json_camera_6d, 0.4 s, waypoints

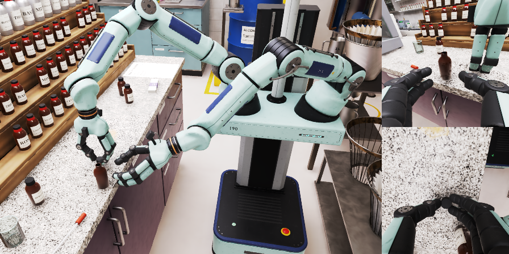R -331 107 1070, 1 83 56, 98 9 -15, 15, tips 0 -20 176, 15 18 178, -15 17 178. L -230 138 980, -91 40 4, -21 -54 81, 59, tips 0 42 177, 15 -40 178, -15 -40 178. Camera 722, -1 -83 -56
{"right": {"position": [-0.331, 0.107, 1.070], "rotation": [0.180, -0.554, 0.813, 0.984, 0.095, -0.154], "gripper": 0.015, "thumb": [0.000, -0.020, 0.176], "index": [0.015, 0.018, 0.178], "middle": [-0.015, 0.017, 0.178]}, "left": {"position": [-0.230, 0.138, 0.980], "rotation": [-0.348, -0.736, -0.581, -0.206, -0.544, 0.813], "gripper": 0.059, "thumb": [0.000, 0.042, 0.177], "index": [0.015, -0.040, 0.178], "middle": [-0.015, -0.040, 0.178]}}

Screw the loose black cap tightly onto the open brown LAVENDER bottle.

{"right": {"position": [-0.327, 0.061, 1.023], "rotation": [0.054, -0.563, 0.825, 0.998, 0.018, -0.052], "gripper": 0.000, "thumb": [0.000, -0.012, 0.174], "index": [0.015, 0.011, 0.175], "middle": [-0.015, 0.011, 0.176]}, "left": {"position": [-0.273, 0.156, 0.981], "rotation": [-0.267, -0.764, -0.587, -0.206, -0.550, 0.809], "gripper": 0.053, "thumb": [0.000, 0.038, 0.176], "index": [0.015, -0.037, 0.178], "middle": [-0.015, -0.037, 0.178]}}
